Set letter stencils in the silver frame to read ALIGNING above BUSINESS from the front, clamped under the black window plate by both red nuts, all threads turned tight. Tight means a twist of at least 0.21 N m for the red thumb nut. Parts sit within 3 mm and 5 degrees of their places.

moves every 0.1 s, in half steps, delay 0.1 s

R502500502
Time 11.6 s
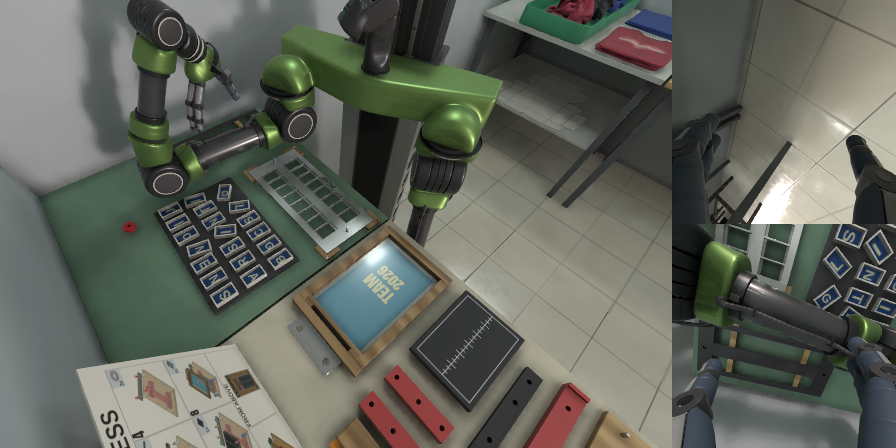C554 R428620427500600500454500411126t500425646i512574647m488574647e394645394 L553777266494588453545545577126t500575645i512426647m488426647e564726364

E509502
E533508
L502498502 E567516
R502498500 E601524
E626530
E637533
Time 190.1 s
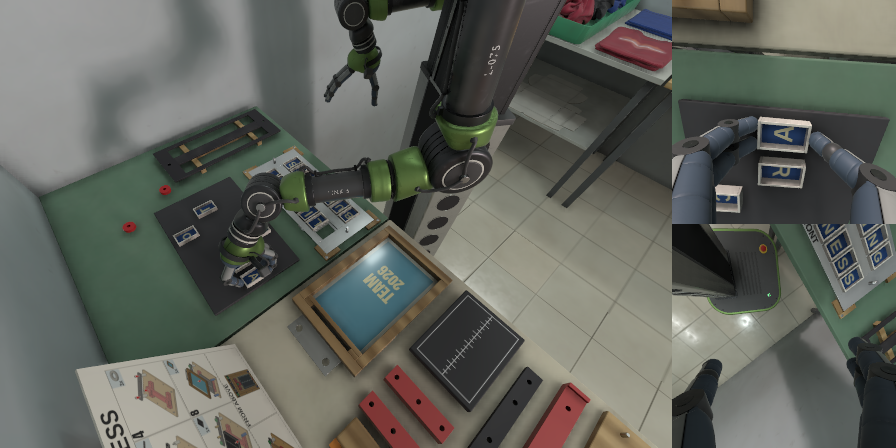C554 R516631461478598496404478482126t500425646i512574647m488574647e594550473 L458665333500600500423500437053t500535645i512466647m488466647e554590354

Lt500495500i500503500m500503500
Lt500490499i500507499m500507499
Lt500486497i500511498m500510498
hold
L500490500501500496500t500487497i500512498m500512498
L500472500498500489500
L500450502498498487500
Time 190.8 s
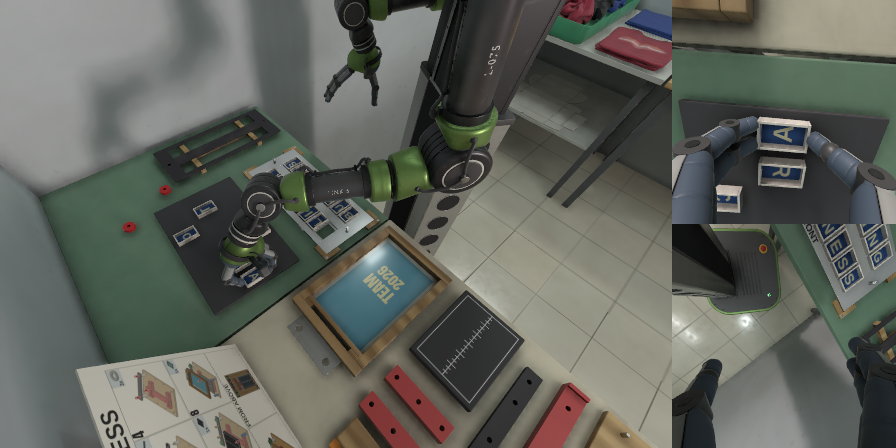C554 R516631461478598496404478482126t500425646i512574647m488574647e594550473 L458665333501600500423501437049t500532645i512466647m488466646e554590354

L501434504498492489500
L507438507499482496500
L514456511499470504500
L523478517502454513500
L530492522505440519500
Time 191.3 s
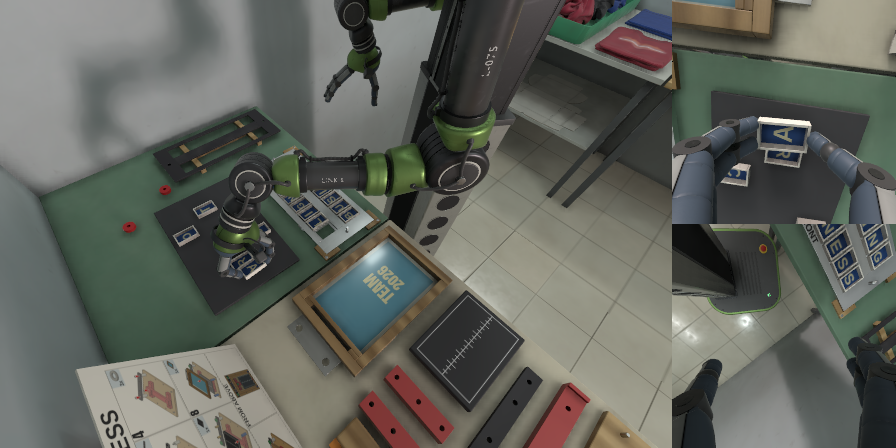C554 R516631461478598496404478482126t500425646i512574647m488574647e593550473 L459653334505600499430503429049t500532645i512466647m488466646e555590353

L536498527506426522500
L541500532510414522500
L544500535512406523500
L548500538515400519500
L548502538519398518500
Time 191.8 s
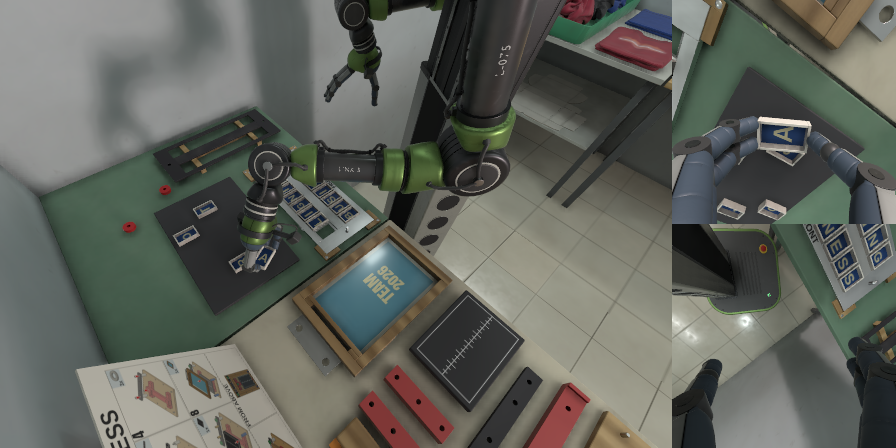C554 R516631461478598496404478482126t500425646i512574647m488574647e594550473 L467653340488599503478501402049t500532645i512466647m488466646e563588350

L548500538522398514500
L548500538524398511500
L548500539527398507500
L548502539530400504500
L548500539530400502500
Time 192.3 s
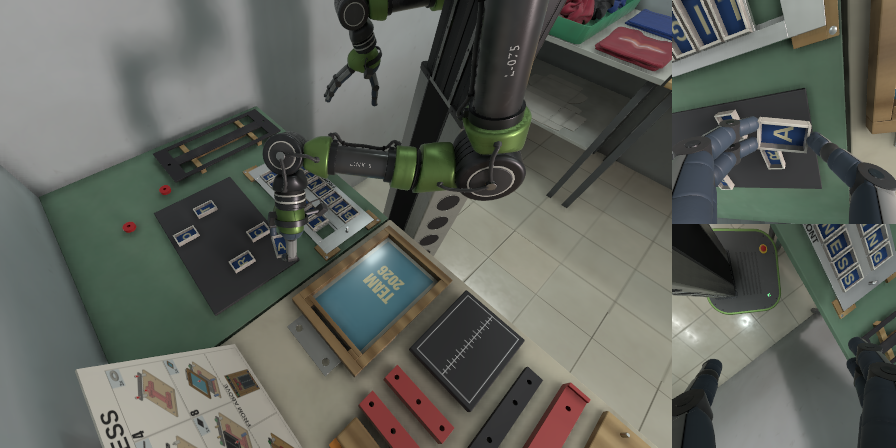C554 R516631461478598496404478482126t500425646i512574647m488574647e593550473 L475653347476597505541515410049t500532645i512466647m488466646e566587348

L548500539531400500500
L548500539533400498500
L545500541533400496500
L545500541534402494500
L545500541532402492500
